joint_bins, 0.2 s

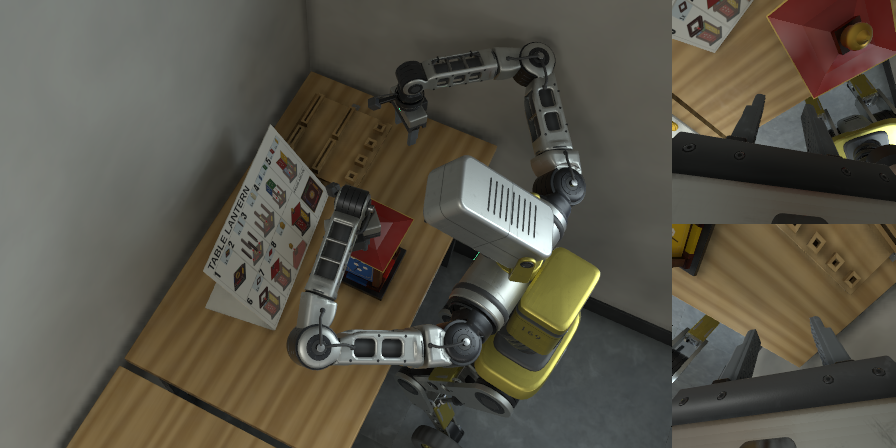R joints 114 47 -102 98 107 -93 -9, 451 -219 236, 0 0 -100, 86 -51 0, 60. L joints 113 44 -82 114 -64 104 -145, 350 152 308, 0 -1 -100, -63 -78 1, 44. Torso joints 378. Base. Camera -67 761 1856, 28 -36 -89, -81 -59 -1

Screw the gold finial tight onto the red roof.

done
